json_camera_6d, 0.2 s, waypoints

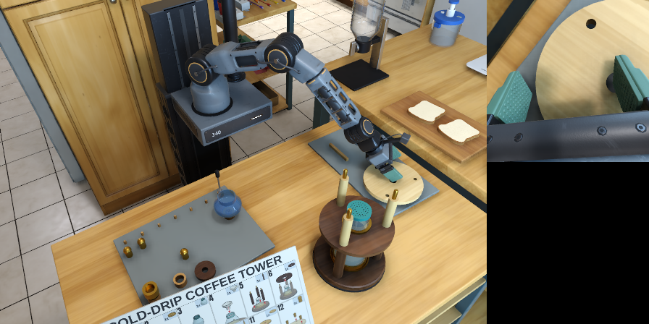R 502 13 1282, 73 59 33, -24 68 -69, 94. Base. Camera 1837, -7 -72 -69
{"arm": {"position": [0.502, 0.013, 1.282], "rotation": [0.637, -0.426, -0.643, -0.241, 0.682, -0.691], "gripper": 0.094}, "base": [0.000, 0.000, 0.000]}

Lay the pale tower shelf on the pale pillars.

{"arm": {"position": [0.503, 0.013, 1.281], "rotation": [0.639, -0.431, -0.637, -0.229, 0.684, -0.693], "gripper": 0.054}, "base": [0.000, 0.000, -0.001]}
